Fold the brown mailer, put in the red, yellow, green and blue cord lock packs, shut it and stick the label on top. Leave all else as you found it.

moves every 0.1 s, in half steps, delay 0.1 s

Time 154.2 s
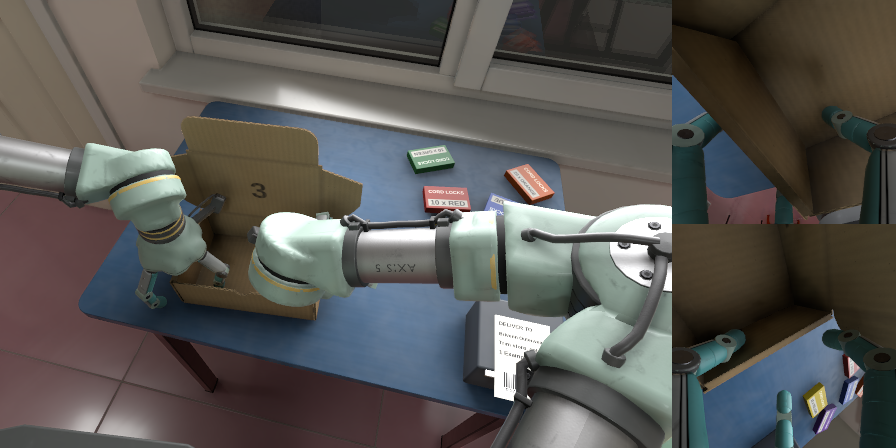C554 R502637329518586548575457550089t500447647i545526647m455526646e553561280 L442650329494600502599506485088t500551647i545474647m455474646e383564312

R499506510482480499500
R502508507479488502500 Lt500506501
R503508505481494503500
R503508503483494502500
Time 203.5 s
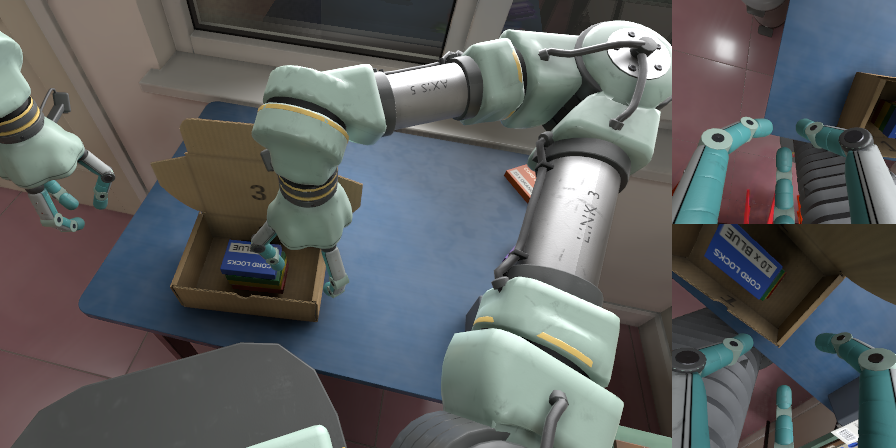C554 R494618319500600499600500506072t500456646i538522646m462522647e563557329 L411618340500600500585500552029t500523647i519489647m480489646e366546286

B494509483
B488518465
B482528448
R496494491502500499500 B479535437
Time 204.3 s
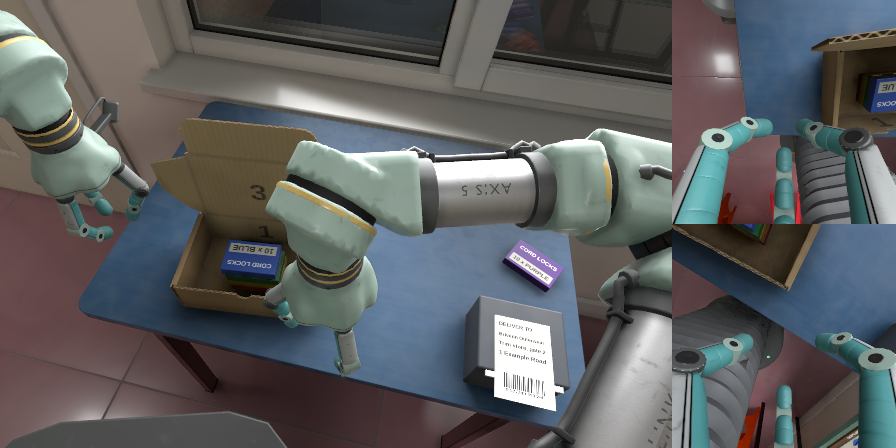C554 R500618294500600500598500481072t500456646i538522646m462522647e569557292 L425618335500600500596500529029t500523647i519489647m480489646e368546294

B487521460
B493511479
hold
hold
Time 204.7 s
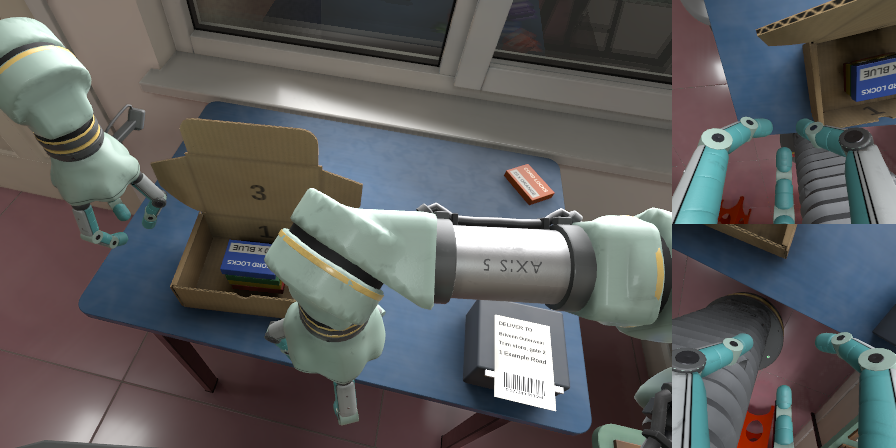C554 R501618285501600500596499471072t500456646i538522646m462522647e570557272 L430618333500600500598500519029t500523647i519489647m480489646e370546298

R502498499
hold
hold
hold
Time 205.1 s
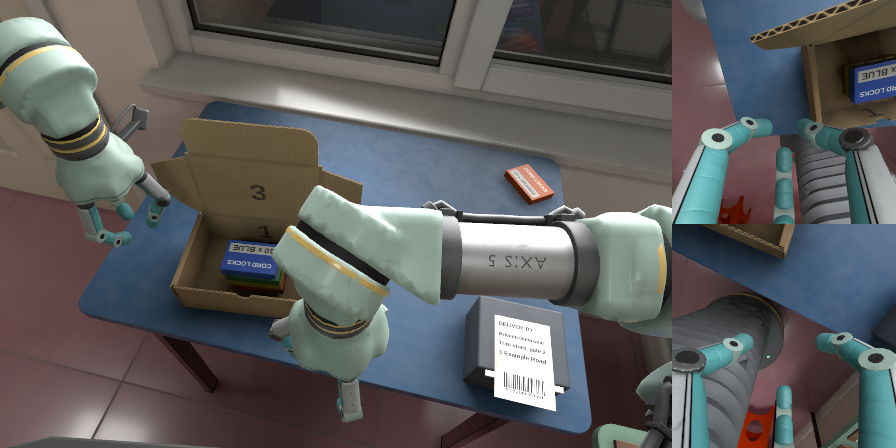C554 R502618285500600500596500471072t500456646i538522646m462522647e570557272 L431618333500600500598500520029t500523647i519489647m480489646e370546298

hold
hold
R509494519501504504500t500501500i499499500m502499500 L494492509499496496500
R520488543500508508500t500510500i491495500m509495500 L485482519497492489500
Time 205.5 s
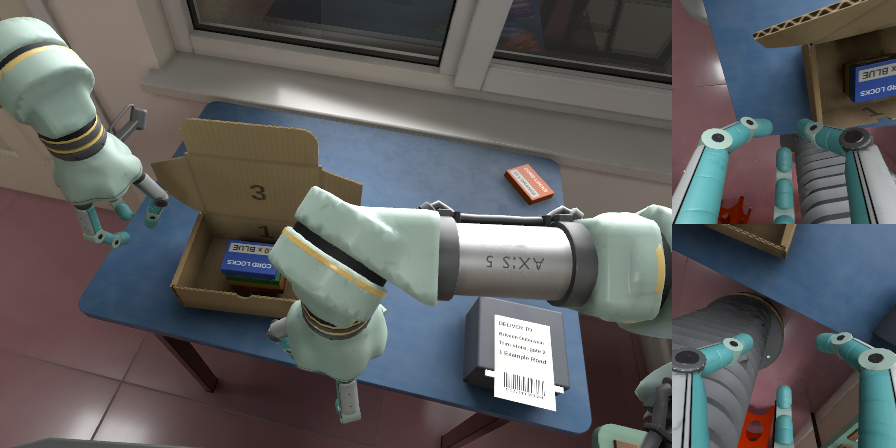C554 R501618285500600500596500471072t500456646i538522646m462522647e570557272 L430618333500600500598500520029t500523647i519489647m480489646e370546298

R534478580500516515500t500512500i490494500m510494500 L471470538496486478500
R549472611499520520500t500511500i490494500m511494500 L462458556494482469500
R558466636499524525500t500511500i490494500m511494500 L457448575491476458500
R567464651498528529500t500510500i490494500m509495500 L461442589490472454500
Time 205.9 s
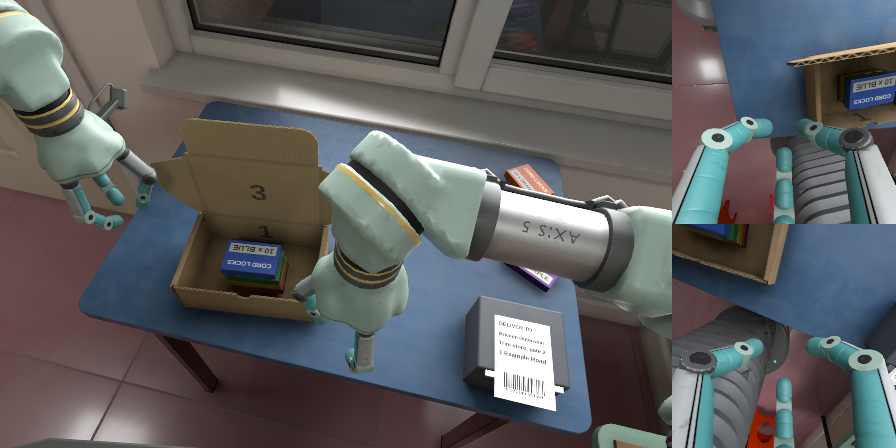C554 R507615298492600499593507463048t500468646i529516646m472516647e573558268 L427614340512599498596489527029t500523647i519489647m480489646e366548297

R570462656500528529500t500503500i496498499m504497499 L491450587492476461500
R569462658500530529500t500502500i498499500m503498500 L527466576495482472500
R558462659501528527500t500502500i497499499m503498499 L556490553498490485500
R539466654501526525500t500507498i492495497m508495497 L564514530
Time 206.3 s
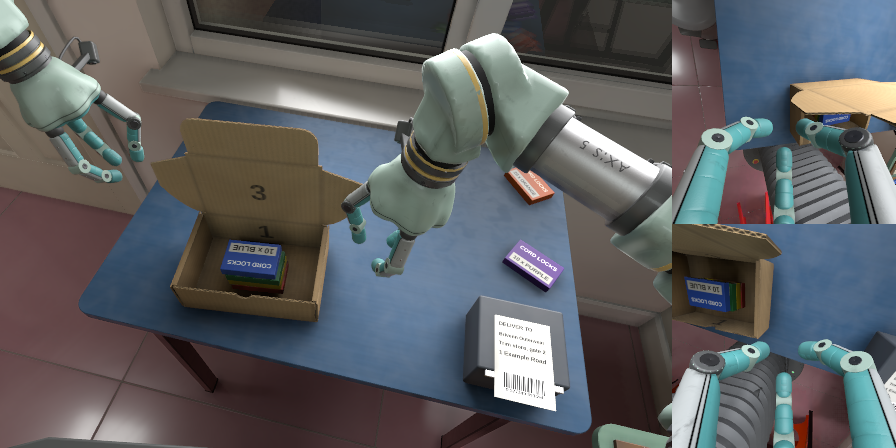C554 R517609323476597501584521450034t500475646i522513646m479512646e575561267 L426606353532595496587472540029t500523647i519489647m480489646e364552298

R497480634501518519500t500501500i499500500m501499500 L557530511
R455496606501512511500t500504499i496497499m505497498 L544538499
R430516566t500498501i502501502m497502502 L531534494
R430532537t500499501 L523526492
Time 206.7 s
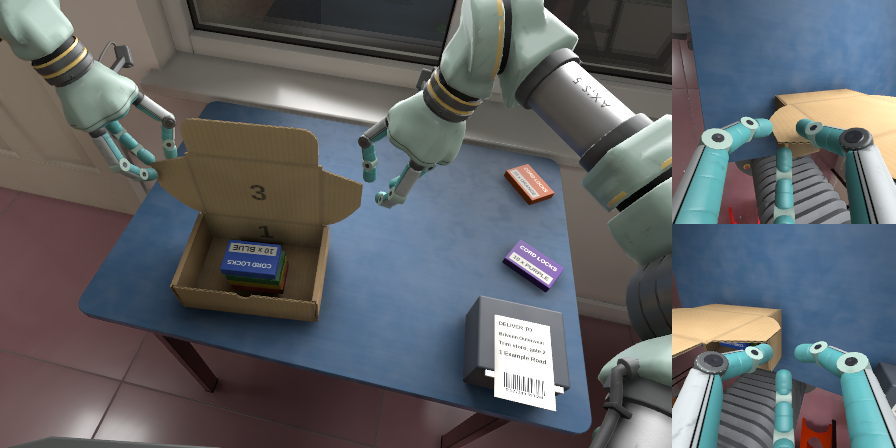C554 R517607344466594503576529441024t500479645i518510645m484509645e566561277 L436611356534594496586471541029t500523647i519489647m480489646e372555302

R446540514 L514516493
R462538504
R475524499502500501500
hold
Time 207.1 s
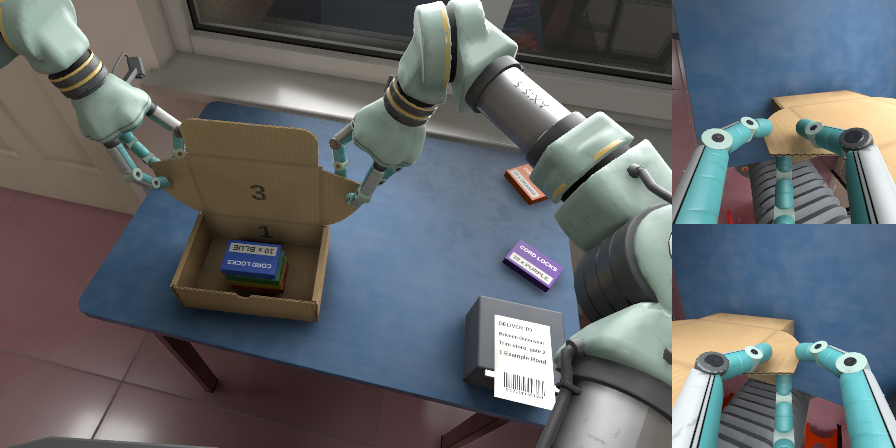C554 R508613348466594503575529441028t500477647i519511646m481511647e560564282 L438614356534594496586470541029t500523647i519489647m480489646e373557303

hold
R497498497
hold
hold
Rt500505500i496498500m505497500 Lt500495500i495503500m504502500
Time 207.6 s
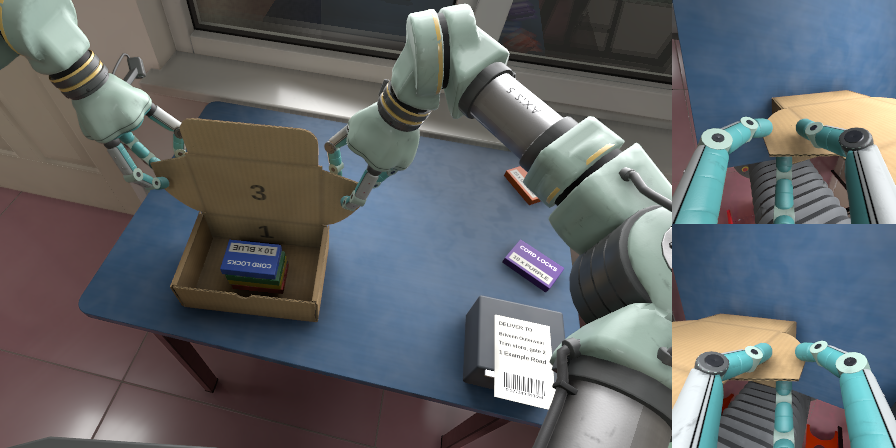C554 R507614348466594504575530441029t500477647i519511646m481511647e560565283 L438614356534594496586470541029t500523647i519489647m480489646e373557303

hold
Rt500505500i496498500 Lt500495500m504502500
Rt500502499i497498499m504498498 Lt500498499i497502498m503502499
Rt500506497i492496496m508496496 Lt500492496i489506494m510506495
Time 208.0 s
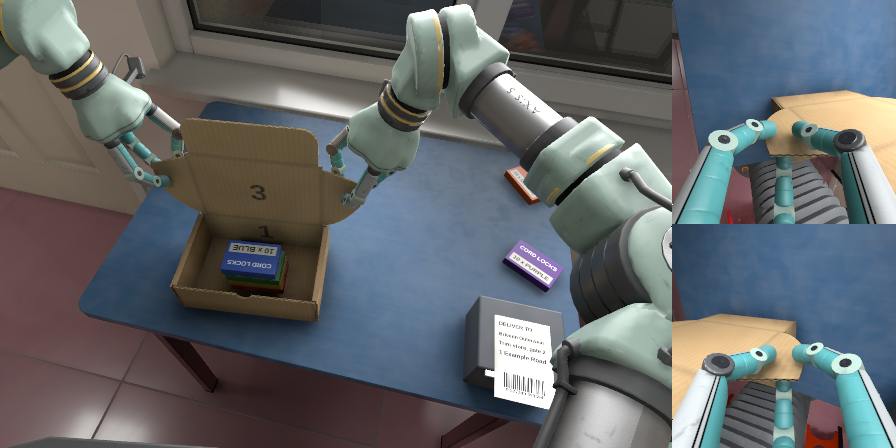C554 R507614348466594504575530441019t500483647i516509647m485508647e560565283 L438614356534594496586470541020t500518647i515491647m484491646e373557303

Rt500502499i498499499m502499499 Lt500498499i497502499m502501499
R499496496500508500500t500504499i495497498m505497498 L499498496500494500500t500494498i493504497m507504497
R500496494500520500500t500506498i493495496m508495496 L498498493500480500500t500492497i490506495m510506495
R499496489500536500500t500507497i491494495m510494495 L497498489500464500500t500491496i489506494m511506494
